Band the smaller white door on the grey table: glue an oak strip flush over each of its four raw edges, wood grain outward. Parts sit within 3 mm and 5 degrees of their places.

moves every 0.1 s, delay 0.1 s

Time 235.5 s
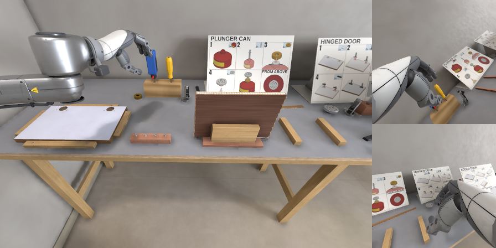C541 R646564342463572559566475571020t515524623i517575624m507547580r489543571e653563211 L464547382535574557460567437047t513481634i525417635m506417635r489417631e360534293

R457508526493487494500t501503500e504477535
R460511528492487494500t499498500i501494498m500500499e502485543
R463514529491488494500t500501500i500500499m499500500e501498548
R465516530490488494500t500501500i500501500m499500500e498512555
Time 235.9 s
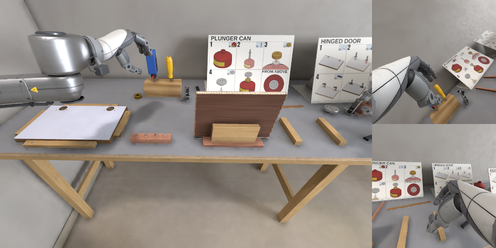C541 R630568352461580545550478584017t516527623i518572624m507547580r489543571e655554225 L464547382535574557460567437047t513481634i525417635m506417635r489417631e360534293

R465516532489488495500m500500501
R465517532489489495500
R466515530490489494500
R472512523492491495500
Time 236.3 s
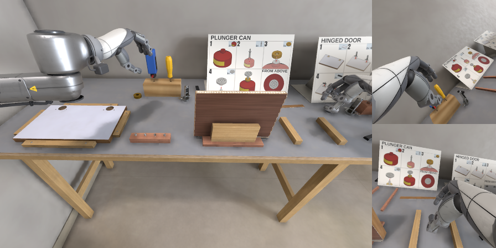C541 R612577366462590521531491595017t516527623i518573624m507547580r489543571e652559250 L464547382535575557460567437047t513481634i525417635m506417635r489417631e360534292

R479508516494494496500
R489504508497497498500
hold
hold
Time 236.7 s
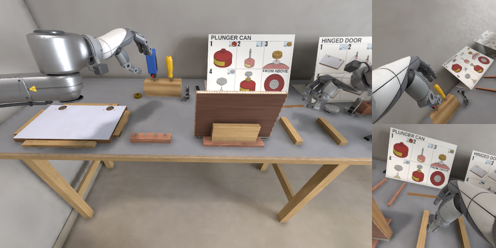C541 R605580372465593510523498597017t516528623i518573624m507547581r489543571e648562265 L464547382535574557460567437047t513481634i525417635m506417635r489417631e360534292

hold
hold
hold
R500500499
R501500499
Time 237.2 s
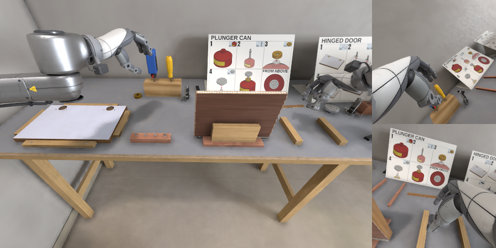C541 R605580372465593511523497597017t516528623i518573624m507547581r489543571e648562265 L464547382535574557460567437047t513481634i525417635m506417635r489417631e360534292

R501500499
hold
hold
hold
B500497502
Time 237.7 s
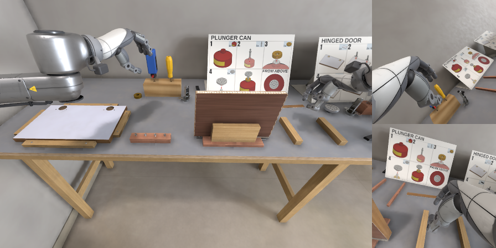C541 R606581372465593511523497597017t516528623i518573624m507547581r489543571e648562265 L464547382535574557460567437047t513481634i525417635m506417635r489417631e360534292

B502488509
B504475519
B506463528
B508452535
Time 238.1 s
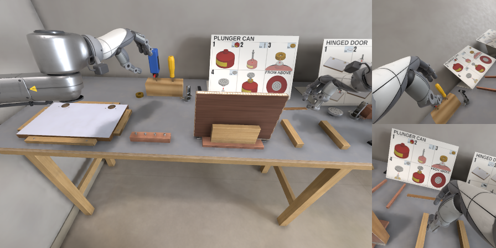C541 R606580372465593511523497597017t516528623i518573624m507547581r489543571e647562263 L464547382536574557460567437047t513481634i525417635m506417635r489417631e360534294

B510445541
B511441544
B512440545
B511441544
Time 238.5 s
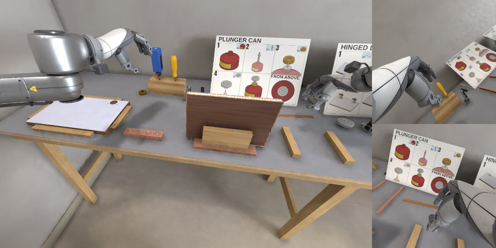C541 R606581373465593511523497597017t516528623i518573624m507547581r489543571e645562262 L464546382535574557460567437047t513481634i525417635m506417635r489417631e358534295

B510446540
B508454534
B506465526
B504477518
